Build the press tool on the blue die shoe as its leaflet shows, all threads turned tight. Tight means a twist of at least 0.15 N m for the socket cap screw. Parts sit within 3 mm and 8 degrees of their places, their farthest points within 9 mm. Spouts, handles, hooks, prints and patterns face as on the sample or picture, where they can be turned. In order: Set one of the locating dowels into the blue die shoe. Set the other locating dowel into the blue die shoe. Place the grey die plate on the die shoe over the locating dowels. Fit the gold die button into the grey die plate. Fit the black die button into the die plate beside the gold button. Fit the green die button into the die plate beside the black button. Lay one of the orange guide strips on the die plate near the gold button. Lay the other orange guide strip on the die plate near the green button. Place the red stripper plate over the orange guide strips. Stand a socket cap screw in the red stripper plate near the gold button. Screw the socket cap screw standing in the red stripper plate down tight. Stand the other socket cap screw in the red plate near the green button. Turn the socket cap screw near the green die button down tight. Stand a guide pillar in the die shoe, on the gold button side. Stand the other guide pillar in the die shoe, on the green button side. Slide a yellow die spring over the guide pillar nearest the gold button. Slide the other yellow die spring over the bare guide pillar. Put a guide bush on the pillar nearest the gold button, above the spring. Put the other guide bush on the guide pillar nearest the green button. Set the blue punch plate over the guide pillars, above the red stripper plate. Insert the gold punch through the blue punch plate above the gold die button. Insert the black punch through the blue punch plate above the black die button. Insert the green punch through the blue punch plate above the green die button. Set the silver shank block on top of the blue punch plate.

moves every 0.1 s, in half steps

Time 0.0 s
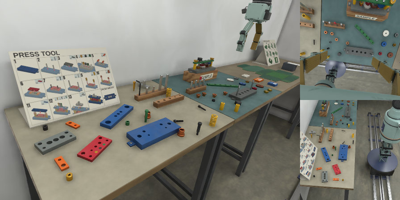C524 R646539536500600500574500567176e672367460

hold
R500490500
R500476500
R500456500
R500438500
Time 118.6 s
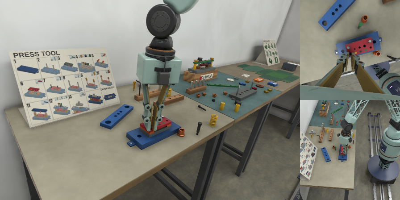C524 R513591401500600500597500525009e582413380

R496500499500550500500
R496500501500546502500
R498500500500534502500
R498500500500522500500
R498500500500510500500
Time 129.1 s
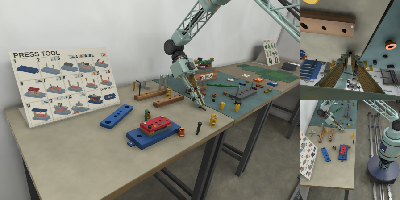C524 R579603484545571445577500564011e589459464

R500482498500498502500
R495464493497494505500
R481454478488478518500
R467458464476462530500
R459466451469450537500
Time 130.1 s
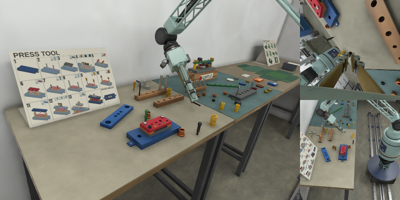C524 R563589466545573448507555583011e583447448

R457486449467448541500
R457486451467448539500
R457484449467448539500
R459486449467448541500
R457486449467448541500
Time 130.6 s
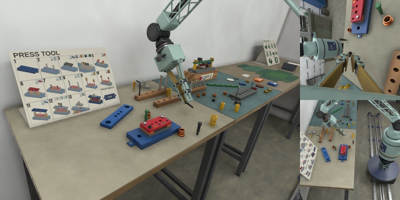C524 R553586454545573449454568558011e578443438

R457486451467448539500
R457486451469446539500
R457484449469446539500
R457484449469446539500
R457486451467446539500
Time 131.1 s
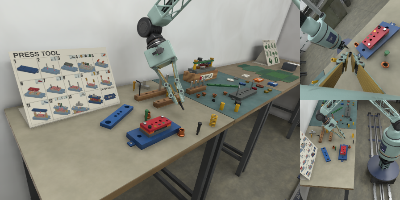C524 R541582440544575451414551500011e573440428

R459488449467446539500
R457488449467446539500
R457490449469446539500
R457494451469448537500
R461502455470452534500
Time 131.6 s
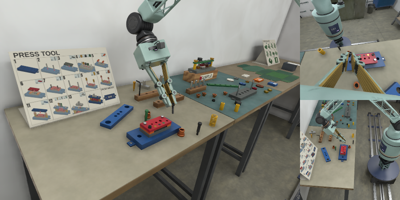C524 R530579426544576452417514447011e569438419

R469512462476458530500
R481520476484476518500
R493522491493492507500
R500516500
hold
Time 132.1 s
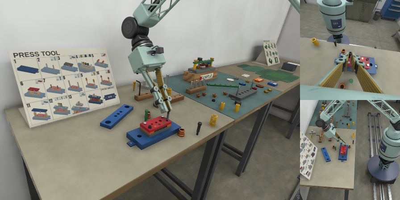C524 R526584422543576451425500433011e565441418

hold
hold
hold
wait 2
R500502500
R500506500
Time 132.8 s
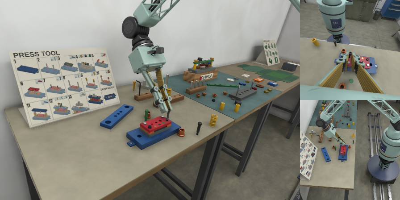C524 R526584422543576451425500434011e565440417

R500510500
R498512500
R498520500
R500526500500500502500
R500524500
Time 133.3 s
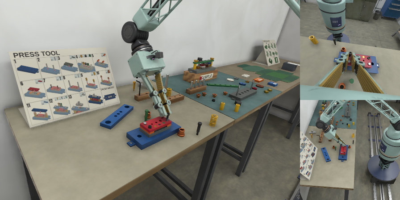C524 R526589422543576451425499433011e563443419

R500514500
hold
hold
hold
R500500500500500500514
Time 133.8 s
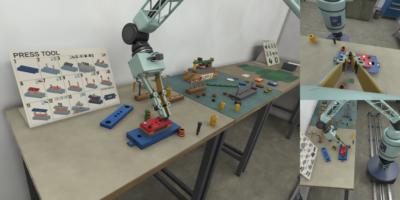C524 R526590422542576451425499434011e563443419

hold
hold
hold
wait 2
R500486500
R502472500502500502500
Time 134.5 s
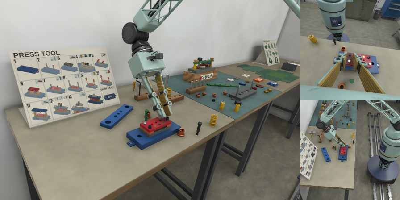C524 R526588422542576451425499434025e563443419

R505466495514500510500
R509470489525500521496
R512474484534500530500
R513484488539500533500
R513492488541500535500
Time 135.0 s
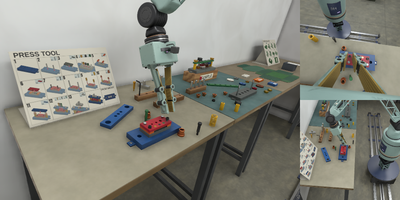C524 R529583420524593472425500434021e579423405

R512498484541500537500
R512508486541498535500
R511526488534498528500
R505540491523500519500
R502538498
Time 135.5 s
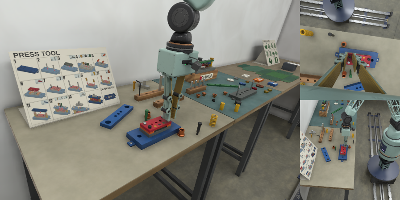C524 R531588417501600499425500433021e593408388

R500524500503500504500
hold
hold
R500500500
hold
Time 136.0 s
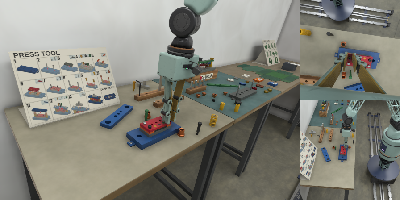C524 R531591417500600500425500433021e592409389

hold
R500500500500500500496
R503500495
R509500491
R511500494
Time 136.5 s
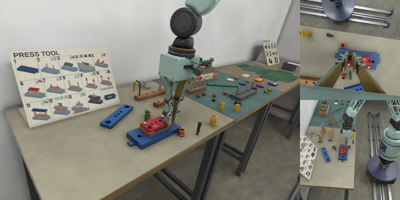C524 R532591416500600500425500433016e592409388

R507500507
R488500528
R467500541
R464500531
R478500501
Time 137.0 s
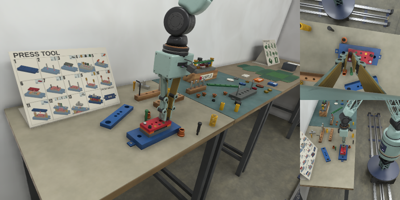C524 R527591421500600499425499433017e590411391

R508500471
R532500457
R534500469
R522500497
R492500529
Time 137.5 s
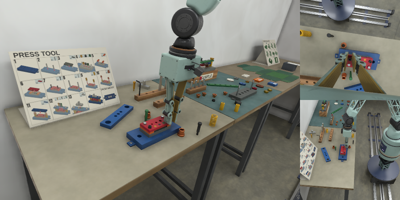C524 R532591416500600501426500433016e593408388

R469498543
R464502531
R478500501
R508500471
R532500457
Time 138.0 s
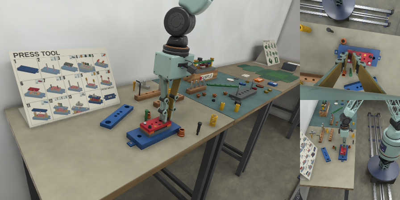C524 R529591418500600500426500433017e590410390

R534500469
R520500497
R492500529
R469498543
R464500531
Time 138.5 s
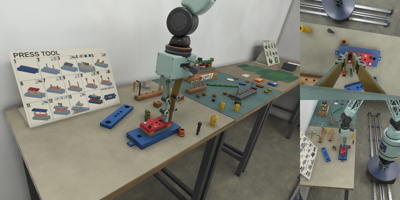C524 R528591421500600499426499433016e591410390

R478500503
R508500471
R530500457
R534498469
R520498497
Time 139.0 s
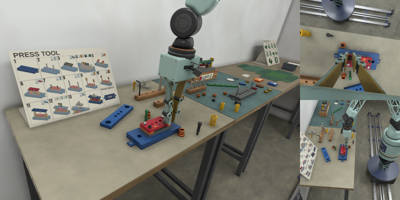C524 R532591416500600501426500433016e592409388

R494498527
R469500543
R466502531
R478502503
R506500471
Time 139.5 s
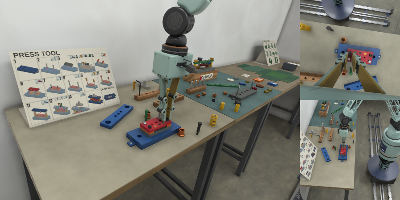C524 R527591420501600499425500433017e590411391

R530500457
R536500469
R522500497
R492500529
R467500543
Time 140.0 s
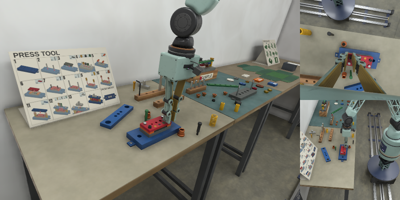C524 R531591418499600500426499433017e592409389

R466500529
R478500501
R508500471
R530502457
R534500469
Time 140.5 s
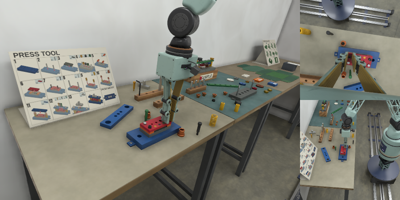C524 R531591416500600500425500433017e591409389

R522500497
R492500529
R469500543
R466500529
R478500501
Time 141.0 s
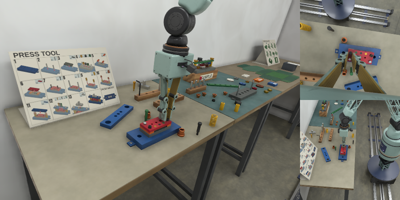C524 R527591421500600499425499433017e590411391

R508500471
R530500457
R528498468
R511500494
hold
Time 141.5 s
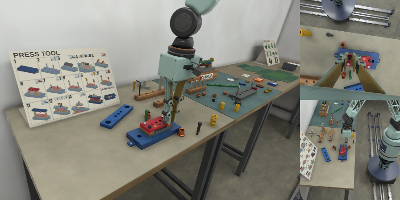C524 R531591416500600500425500433017e592409388

hold
R500500500500500500500
hold
hold
R503500495
R507500493
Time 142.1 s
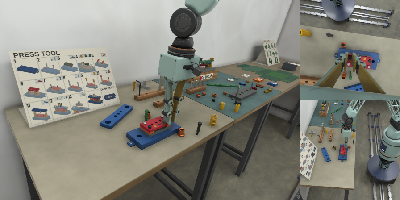C524 R532591416500600500425500433016e592409388

R510498497
R507500507
R488500528
R468500543
R466502531
